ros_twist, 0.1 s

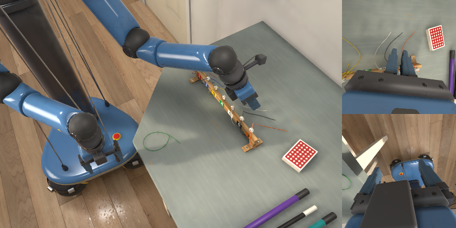R 515 100 806, 0 0 -100, 0 -100 0, 94. L 581 600 904, 21 43 -88, 98 -15 16, 13. Camera 1013 194 1676, -55 17 -82, 40 91 -8

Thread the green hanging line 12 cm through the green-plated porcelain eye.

right_twist: {linear: {x: 0.000, y: 0.000, z: 0.000}, angular: {x: 0.00, y: 0.00, z: 0.00}}
right_gripper: {position: 0.094}
left_twist: {linear: {x: -0.077, y: -0.254, z: 0.029}, angular: {x: -0.22, y: 0.26, z: -0.48}}
left_gripper: {position: 0.013}
